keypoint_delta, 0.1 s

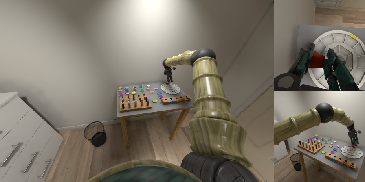R 400 581 952, 37 93 5, -5 8 -100, 34. Camera 666, 0 62 78, 100 0 0

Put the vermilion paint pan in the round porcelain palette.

R527511510512499472491500491
